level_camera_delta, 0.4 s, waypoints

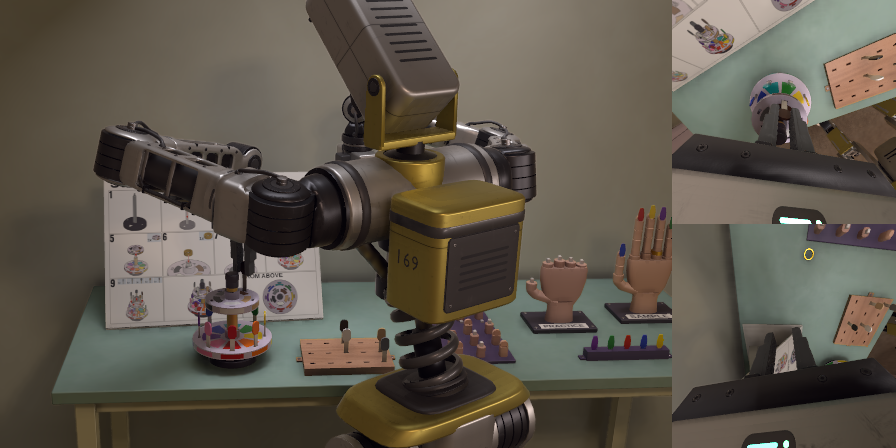R 58 542 1810, 0 100 0, 41 0 -91, 24. L -157 601 1581, 2 100 5, 87 1 -50, 16. Base. Camera 774, 1 31 95, 100 -3 0

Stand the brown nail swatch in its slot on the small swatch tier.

R500500500 L500511500500500500498 B500500500
